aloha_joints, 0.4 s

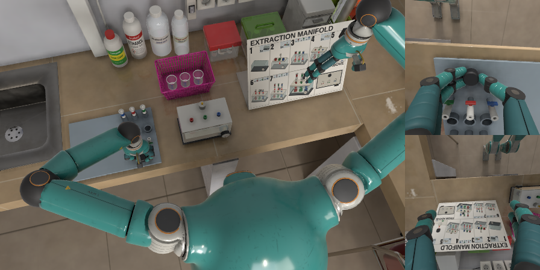R joints 133 94 -75 103 121 -115 -44, 386 -334 386, 0 1 -100, 0 100 1, 126, tips 0 -75 146, 12 74 147, -12 74 147. L joints 99 88 -97 126 -94 65 149, 387 301 25, 0 0 -100, 0 100 0, 19, tips 0 18 145, 12 -18 146, -12 -18 146. Torso joints 433. Base. Camera -47 169 1156, 38 -10 -92, -23 -97 1
[1.720, 1.541, -1.692, 2.193, -1.639, 1.131, 2.596, 0.15, 0.000, 0.018, 0.145, 0.012, -0.018, 0.146, -0.012, -0.018, 0.146, 2.324, 1.639, -1.304, 1.792, 2.119, -2.012, -0.776, 1.00, 0.000, -0.075, 0.146, 0.012, 0.074, 0.147, -0.012, 0.074, 0.147, 0.433, 0.000, 0.000, 0.000]

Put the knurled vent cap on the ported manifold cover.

[1.800, 1.595, -1.623, 2.221, -1.525, 1.237, 2.565, 0.03, 0.000, 0.006, 0.141, 0.012, -0.009, 0.144, -0.012, -0.009, 0.144, 2.324, 1.639, -1.304, 1.792, 2.118, -2.012, -0.777, 1.00, 0.000, -0.075, 0.146, 0.012, 0.074, 0.147, -0.012, 0.074, 0.147, 0.434, 0.000, 0.000, 0.000]
